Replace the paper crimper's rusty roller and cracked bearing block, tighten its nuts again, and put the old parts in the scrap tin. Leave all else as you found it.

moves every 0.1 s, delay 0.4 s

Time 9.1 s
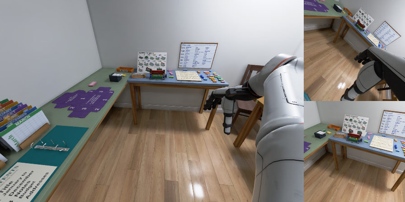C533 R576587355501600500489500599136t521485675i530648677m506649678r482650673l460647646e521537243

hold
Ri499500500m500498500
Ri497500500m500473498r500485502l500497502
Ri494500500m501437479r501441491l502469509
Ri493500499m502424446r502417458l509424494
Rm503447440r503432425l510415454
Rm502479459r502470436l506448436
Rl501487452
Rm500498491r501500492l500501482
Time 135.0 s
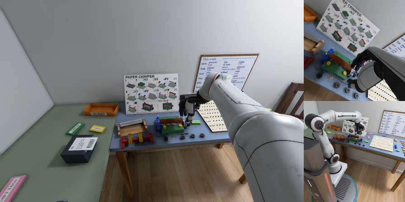C533 R548605377500600500489500599044t522534677i534599678m509599678r486557594l470556585e532536245

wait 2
B503503500
B512511500
B524522500
B532530500
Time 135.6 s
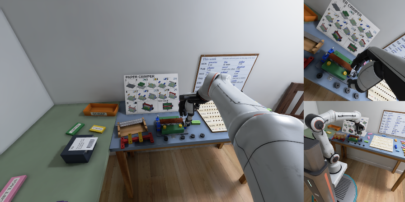C533 R548606378500600500489500599044t522534677i534599678m509599678r486557594l470556585e532536245

B532530500
B526524500
B515514500
hold
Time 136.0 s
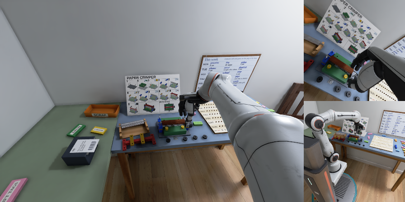C533 R548605378500600501489499599044t522534677i534599678m509599678r486557594l470556585e529536247

hold
hold
hold
hold
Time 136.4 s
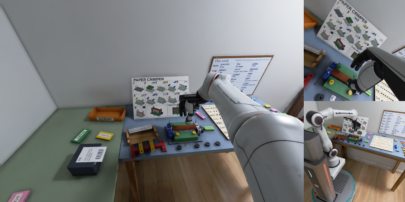C533 R548606377500600500489500599044t522534677i534599678m509600678r486557594l470556585e533536245

R500508500
R500518500
R500525500
R500526500
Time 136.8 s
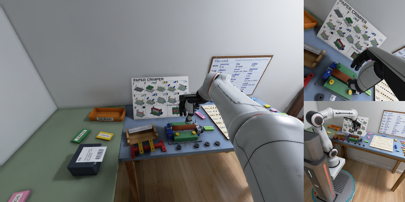C533 R548605378500600500489500599044t522534677i534599678m509600678r486557594l470556585e532536245

R501526500
R500524499
R500517499
R500512500
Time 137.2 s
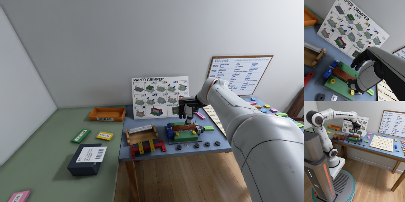C533 R548614378500600500489500599044t522534677i534599678m509600678r486557594l470556585e532535246

hold
hold
R501499499
hold
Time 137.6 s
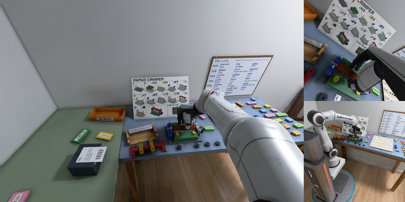C533 R548623378500600500489500599044t522534677i534599678m509600678r486557594l470556585e533535248

Rt500504500i500497500m500497500
R500500500500501500500t500506500i500495500m500495500
R501501499i500495500m500495500
Rt500505500i500495500m500495500
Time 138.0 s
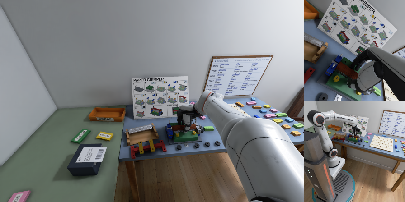C533 R548624377500600500489500599044t522534677i534599678m509600678r486557594l470556585e533535248

Rt500505500i500495500m500495500
Rt500505500i500495500m500495500
Rt499505500i500495500m500495500
Rt500507498i499497499m500497499r500500499l500500499
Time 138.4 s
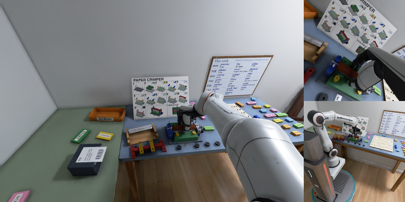C533 R548624377500600500490500600034t522539677i534594678m509594678r486557594l470556585e533535248

Rt502521493i498491497m499491496r500500496l500500497
Rt503533487i498484494m499485492l501500496
Rt504535486i498482494m499483492r500500496l501501496
Rt504535487i497481494m499482493r500500496l501501496
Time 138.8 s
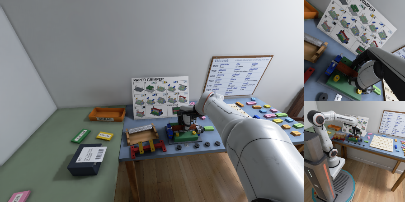C533 R548624377500600500490500600027t522542677i534590679m509590679r486557594l470556585e533535248

Rm499482493r500500496
Rr500501496l500501497
Rr500501496l500501497
hold
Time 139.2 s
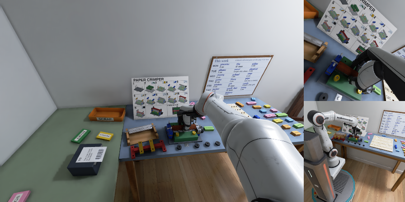C533 R548625377500600500490500600023t522545676i534590678m509590678r486557589l470556580e533535248

Rr499501496l500501497
hold
R501499500
Rr500502498l500501498
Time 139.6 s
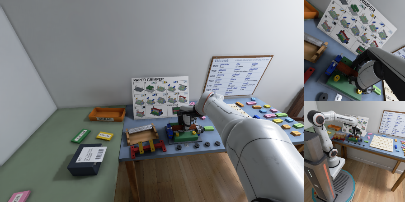C533 R548625377500600500490500599023t522545676i533590678m509590678r486558584l470558576e533535248

hold
hold
R500490499
R500479499
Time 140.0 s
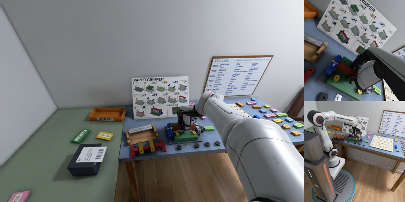C533 R549625377500600500490500599023t522545676i533590678m509590678r486559580l469559573e533535248

R500468500
R498463500
R488462504
R475467508499501500500
R462481512
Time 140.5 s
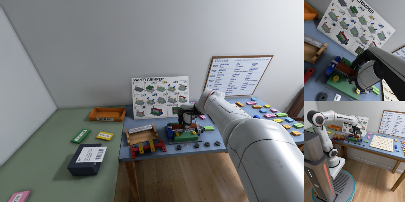C533 R549619377500600500490500600023t522545676i533590678m509590678r486560580l469560572e532535246

R453493515500501500500
R450499516500502500500
R449500516
R449500516501501501500
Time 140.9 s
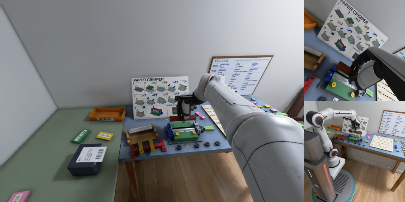C533 R538604380500600499491501600023t522545676i533590678m509590678r486560580l469560572e534535246

R451499516501501501500
R451499516501501501500
R450499516501501501500
R449499515500502501500
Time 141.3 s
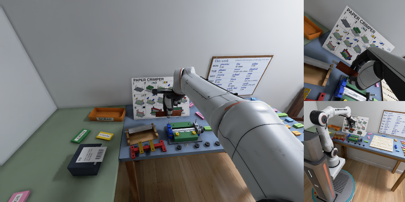C533 R519604387501600499493501600023t522545676i533590678m509590678r486560580l469560572e538534253

R450499515
R451499516501501501500
R451499516501501501500
R451499515501501501500
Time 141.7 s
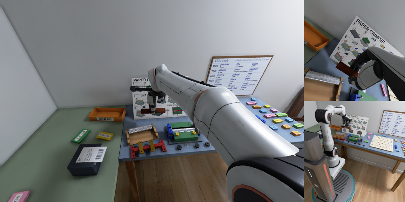C533 R496604394501600499496501600023t522545676i533590678m509590678r486560580l469560572e535534266

R451499515501501501500
R451499515501501501500
R452499515500501501500t503535487m499482492r499501499
R451498516500501501500
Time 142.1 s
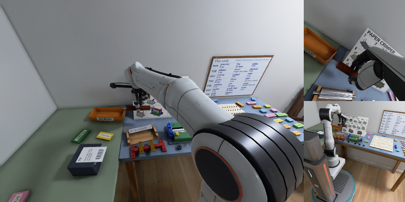C533 R474604401501600499498501600023t522545676i533590678m509590678r486560580l469560572e527536279

R451498516501501501500
R451498515501502501500
R451498515
R455501514501501501500
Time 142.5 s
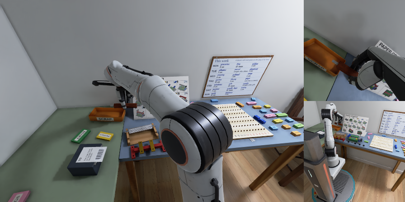C533 R452604408501600499500501600023t522545676i533590678m509590678r485560579l469560572e514542293

R459504513
R472514509501501501500
R486526505
R496527502
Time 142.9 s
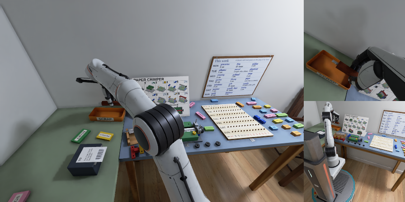C533 R430605415501600499503501600023t522545676i533590678m509590678r485561579l469560572e499555306

R501522500
R502511499
R502503499
hold
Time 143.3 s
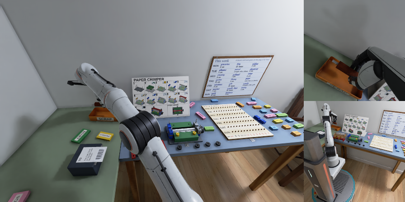C533 R419614419501600499504501600023t522545676i533590678m509590678r485561579l469560572e492562310

hold
hold
hold
R502497499
